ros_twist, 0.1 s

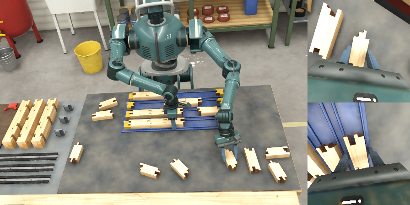R 458 82 29, 0 1 -100, 100 2 0, 59. L 694 351 29, 40 11 -91, 26 -97 0, 44. Base. Camera 1688 226 1332, -72 -14 -68, -8 99 -12

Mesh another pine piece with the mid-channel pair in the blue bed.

right_twist: {linear: {x: 0.000, y: 0.000, z: 0.000}, angular: {x: 0.00, y: 0.00, z: 0.00}}
right_gripper: {position: 0.059}
left_twist: {linear: {x: 0.000, y: 0.004, z: 0.008}, angular: {x: 0.00, y: 0.00, z: 0.00}}
left_gripper: {position: 0.034}
cmd_vel: {linear: {x: 0.000, y: 0.000}, angular: {z: 0.00}}
